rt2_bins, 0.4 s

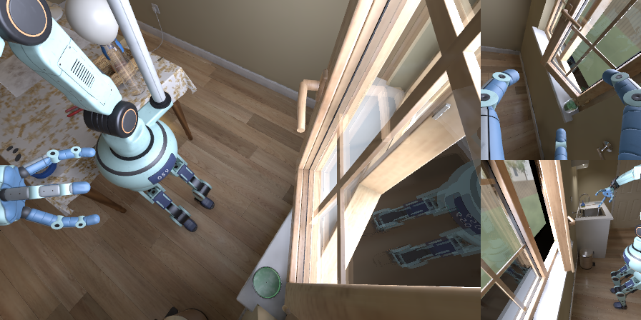R 293 -174 1340, 55 72 -42, 80 -60 2, 128, tips 0 -72 147, 62 36 147, -62 36 147. Camera 616 -125 1706, -31 35 -88, 81 58 -6

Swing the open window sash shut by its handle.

0 141 166 127 117 139 136 75 128 134 128 117 122 128 139 122 128
